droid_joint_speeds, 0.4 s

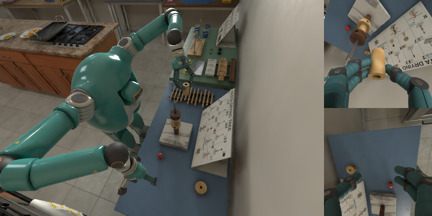R joints 84 109 -72 124 99 -73 -144, 371 -400 259, 18 0 -98, -98 1 -18, 65, tips 0 -42 145, 12 40 147, -12 40 146. L joints 106 70 -70 122 -84 61 125, 435 56 368, 35 -46 -82, 73 68 -7, 23, tips 0 20 145, 12 -20 146, -12 -20 146. Torso joints 478. Base. Camera 549 -512 902, -27 58 -77, 95 31 -10

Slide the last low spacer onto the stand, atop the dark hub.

[0.00, -0.02, 0.00, 0.00, -0.01, 0.00, 0.01, 0.49, 0.000, 0.000, 0.000, 0.000, 0.000, 0.000, 0.000, 0.000, 0.000, 0.43, -0.54, 0.05, -0.22, 0.12, 0.31, 0.22, 0.93, 0.000, 0.000, 0.000, 0.000, 0.000, 0.000, 0.000, 0.000, 0.000, 0.002, 0.000, 0.000, 0.000]
